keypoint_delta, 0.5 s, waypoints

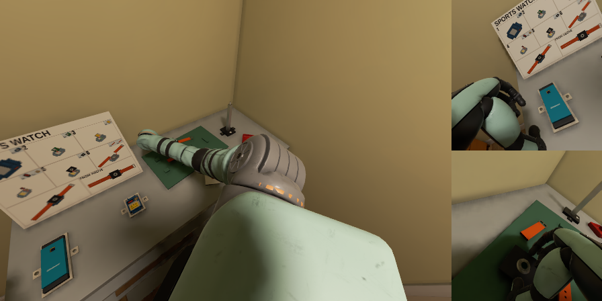R -273 623 568, -18 97 17, 70 1 71, 26, tips 13 13 91, 13 66 92, 5 37 58. L -464 467 -41, 15 97 19, 77 0 -63, 22, tips 13 -15 91, 13 -63 92, 5 -37 62. Base. Head -67 46. Camera 1440, 4 74 68, 100 -6 0

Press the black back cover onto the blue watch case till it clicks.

R500481498509500507487499488t500507499i501493498m500500496 L500500500503500497496500503t500501500i500500500m500500500 B500500500 E501500
